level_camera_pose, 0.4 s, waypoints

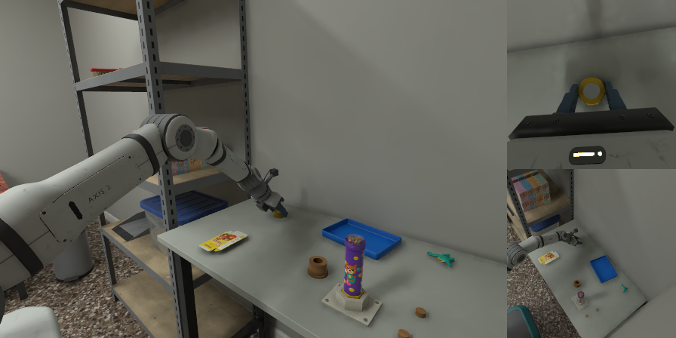R 85 401 956, 49 74 46, 68 0 -73, 46. Camera 419, -1 23 97, 100 4 0
R521600489549574546568500427046

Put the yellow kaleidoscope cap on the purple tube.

R522598488549574546568500427040
